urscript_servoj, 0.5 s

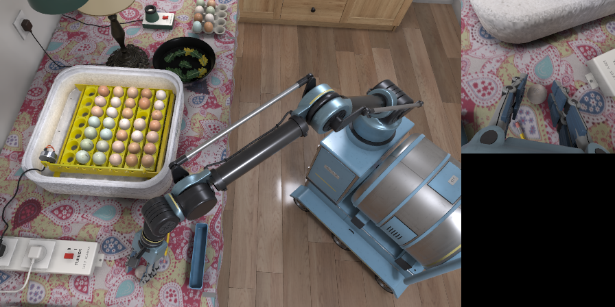R joints -82 58 98 9 60 161, 370 1079 51, -7 51 -85, 99 15 0, 49. Camera 65 1012 1117, 35 -33 -88, -66 -75 2
servoj([-1.4349, 1.0073, 1.7170, 0.1508, 1.0450, 2.8135])
rq_move(152)

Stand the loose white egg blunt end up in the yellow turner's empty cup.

servoj([-1.4349, 1.0059, 1.7186, 0.1519, 1.0454, 2.8133])
rq_move(168)
